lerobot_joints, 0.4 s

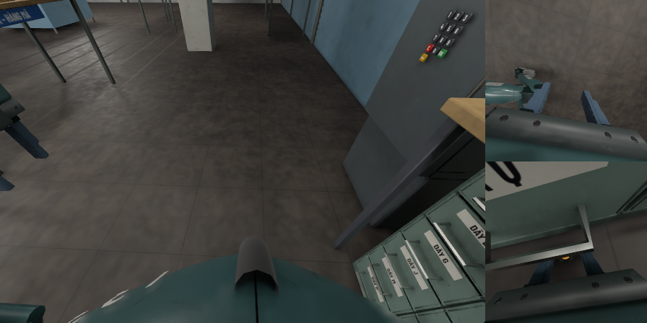R joints 1 21 -79 23 -1 -33 170, 84 -443 15, 0 -51 -86, -100 0 0, 49. L joints 89 88 -60 124 107 -115 -49, 299 381 718, 0 1 -100, 100 2 0, 60. Torso joints 14. Base. Head 3 46. Camera 110 4 944, 70 4 -72, 5 -100 0
{"right_j1.pos": 1.2, "right_j2.pos": 21.3, "right_j3.pos": -79.3, "right_j4.pos": 23.1, "right_j5.pos": -1.3, "right_j6.pos": -32.6, "right_j7.pos": 169.9, "right_grip.pos": 45, "left_j1.pos": 89.5, "left_j2.pos": 87.9, "left_j3.pos": -60.2, "left_j4.pos": 124.0, "left_j5.pos": 107.0, "left_j6.pos": -114.6, "left_j7.pos": -49.1, "left_grip.pos": 55, "t1.pos": 14.3, "forward.pos": 0.0, "left.pos": 0.0, "turn_left.pos": 0.0, "pan.pos": 3.0, "tilt.pos": 45.7}

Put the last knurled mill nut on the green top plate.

{"right_j1.pos": 1.3, "right_j2.pos": 20.5, "right_j3.pos": -79.3, "right_j4.pos": 21.3, "right_j5.pos": -1.5, "right_j6.pos": -31.8, "right_j7.pos": 170.0, "right_grip.pos": 36, "left_j1.pos": 89.5, "left_j2.pos": 87.8, "left_j3.pos": -60.2, "left_j4.pos": 124.0, "left_j5.pos": 107.0, "left_j6.pos": -114.6, "left_j7.pos": -49.1, "left_grip.pos": 55, "t1.pos": 14.2, "forward.pos": 0.0, "left.pos": 0.1, "turn_left.pos": 0.0, "pan.pos": 2.9, "tilt.pos": 45.7}
